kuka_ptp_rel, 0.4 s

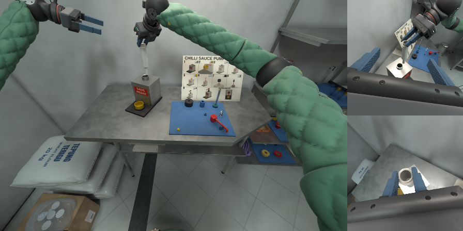R joints 91 16 -69 92 -114 71 32, 867 194 377, 53 50 -68, 69 -73 0, 30. L joints 68 60 -36 96 124 -67 136, 812 362 453, 33 -89 -32, -94 -31 -13, 110. Torso joints 633. Base. Camera 148 8 538, 74 2 -68, 4 -100 0

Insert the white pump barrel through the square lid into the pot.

R: PTP_REL {A1 -1.70, A2 -1.41, A3 -1.23, A4 -2.15, A5 -1.87, A6 -2.15, A7 -0.59}
R: GRIP(0.0)
L: PTP_REL {A1 0.10, A2 -0.02, A3 -0.05, A4 0.13, A5 -0.09, A6 0.05, A7 0.16}
